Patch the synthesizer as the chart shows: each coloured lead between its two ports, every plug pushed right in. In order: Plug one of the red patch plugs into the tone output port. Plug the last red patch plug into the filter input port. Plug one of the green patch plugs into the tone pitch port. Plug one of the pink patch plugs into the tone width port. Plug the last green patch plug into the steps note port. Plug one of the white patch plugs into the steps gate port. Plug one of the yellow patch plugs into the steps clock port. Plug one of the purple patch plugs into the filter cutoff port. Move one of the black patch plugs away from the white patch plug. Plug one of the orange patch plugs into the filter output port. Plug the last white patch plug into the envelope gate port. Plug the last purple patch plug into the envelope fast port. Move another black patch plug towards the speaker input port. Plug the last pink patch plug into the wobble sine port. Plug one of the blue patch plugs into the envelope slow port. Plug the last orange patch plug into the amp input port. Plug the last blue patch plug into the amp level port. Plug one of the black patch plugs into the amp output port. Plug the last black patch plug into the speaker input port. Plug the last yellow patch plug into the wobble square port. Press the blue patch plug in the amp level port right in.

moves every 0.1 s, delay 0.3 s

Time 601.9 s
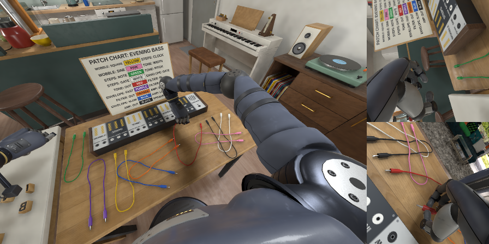C550 R489632358483598485567500426000t518536606i519556607m506545562r490543556l478542551e538561341 L354606314440564547438500421010t518471606i518435607m506457574r490460566l478461560e361553196

R470494493494524517500
R471495493495524517500
R471496493497523517500
R471496493498523517500
R472497493500524518500
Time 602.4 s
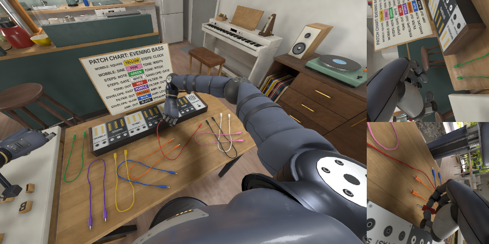C550 R471628354450585487527501404000t518536606i519556608m506545562r490543556l478542551e547567340 L354606314440564547438500421010t518471606i518435607m506457574r490460566l478461560e361553196

R473498494502524518500
R474499495503523518500
R475500496504523518500
R477501496506523517500
R478502498507522515500
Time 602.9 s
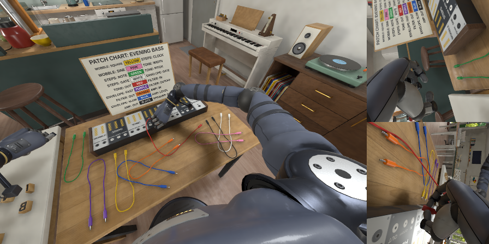C550 R454626353425565514482501402000t518536606i519556608m506545562r490543556l478542551e561576336 L354605314440564547438500421010t518471606i518435607m506457574r490460566l478461560e361553196

R479504500507519513500
R482505501505513509500
R486505502503507505500
R492502501502503502500t502516490l500500499
R498500500t501511494i502488494
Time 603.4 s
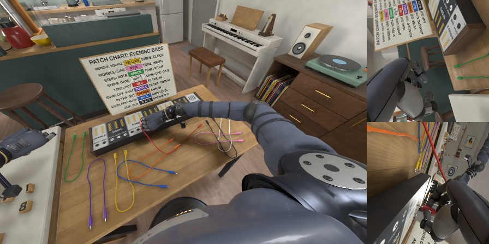C550 R442627354424541550446500416000t518536606i519556608m506545562r490543556l478542551e564587331 L354605314440564547438500421010t518471606i518435607m506457574r490460566l478461560e361553196

Rt500508496i502491496
hold
hold
hold
hold
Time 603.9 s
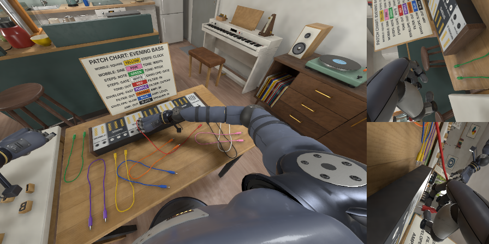C550 R439627355425538554442500419000t517535607i522556608m506545562r490543555l478542550e563588330 L354605314440564547438500421010t518471606i518435607m506457574r490460566l478461560e361553196

hold
R499500499497500503500
R498500499494500505500
R498503499495499504500
R499503500
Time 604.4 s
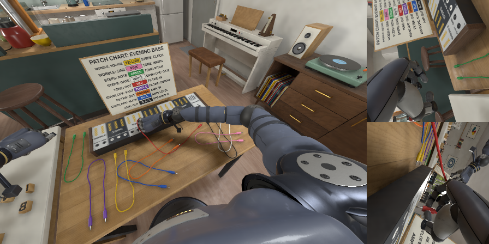C550 R439627355424538554442500419000t517535607i520556608m506545562r490543555l478542550e563590329 L354605314440564547438500421010t518471606i518435607m506457574r490460566l478461560e361553196

R500504500
R500504500
R500505500
R500505500
hold
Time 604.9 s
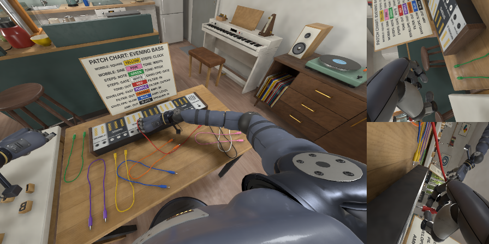C550 R438629354422537551443492418000t517535607i520556608m506545562r490543555l478542550e562595327 L354606314440564547438500421010t518471606i518435607m506457574r490460566l478461560e361553196

hold
R500501500t502509495
Rt502511494i501489494
Rt503514492i502487492
R501503500t503516491i502485491
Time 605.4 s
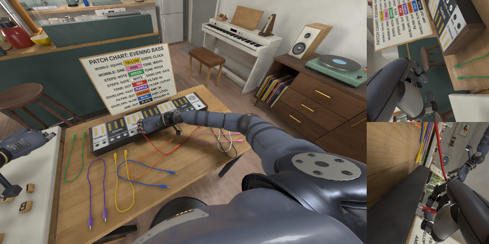C550 R438630354422537551443492418000t516535606i520556608m506545562r490543555l478542550e562595326 L354605314440564547438500421010t518471606i518435607m506457574r490460566l478461560e361553196

R502505501t503515492i502486492
R502508501t503516491i503485491
R503510502t504517490i503484489
R503510503500501500500t504519489i503482488
R504511503
R504510504
